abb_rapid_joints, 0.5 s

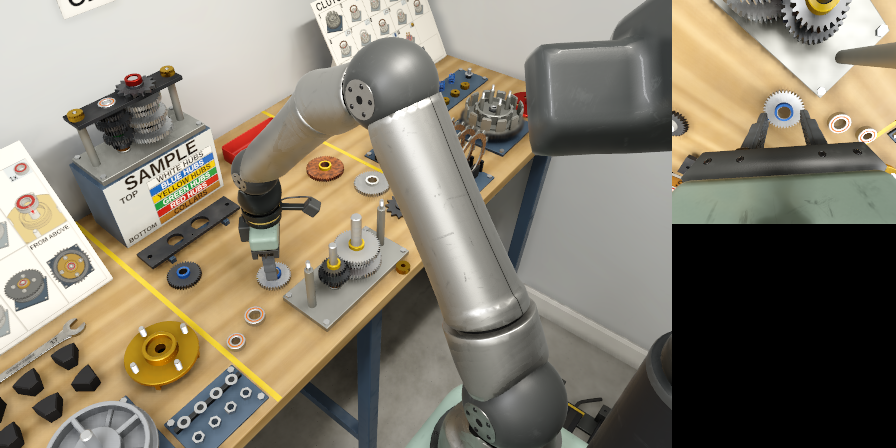R joints 15 34 11 106 -9 41 -44, 539 -58 42, 0 0 -100, -71 70 0, 46. Torso joints 547. Base. Camera -32 361 816, 49 -52 -70, -75 -66 -3
MoveAbsJ [15.0,33.7,10.7,106.3,-9.2,40.8,-44.4], vmax, fine, tool0;
g_MoveTo 45.7;
Set_torso [547.2];
Set_base [0.0,0.0,0.0];

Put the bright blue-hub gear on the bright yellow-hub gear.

MoveAbsJ [14.6,35.6,10.2,106.7,-9.7,38.6,-44.0], vmax, fine, tool0;
